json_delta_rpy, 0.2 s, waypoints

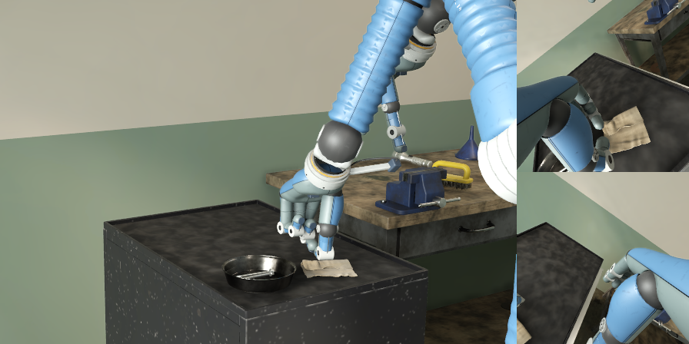R 654 68 268, 0 0 -100, 100 0 0, 154, tips 26 -17 196, 37 167 199, 7 168 200, -22 168 194. L 574 278 48, 4 0 -100, -97 22 -4, 7, tips 30 -51 176, 32 -99 179, 11 -70 120, -18 -64 106. Camera -812 1315 618, 82 -53 -22, -54 -84 2

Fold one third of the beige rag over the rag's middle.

{"right": {"position": {"x": 0.1, "y": 0.2, "z": -0.1}}, "left": {"position": {"x": -24.9, "y": 4.8, "z": 1.5}, "rotation": {"roll": -0.1, "pitch": 0.5, "yaw": 0.0}, "thumb": {"thumb_x": 0.1, "thumb_y": -0.1, "thumb_z": 0.0}, "index": {"index_x": -0.1, "index_y": 0.0, "index_z": -0.1}, "middle": {"middle_x": 0.0, "middle_y": -0.1, "middle_z": 0.1}, "ring": {"ring_x": 0.0, "ring_y": -0.2, "ring_z": -0.4}}}
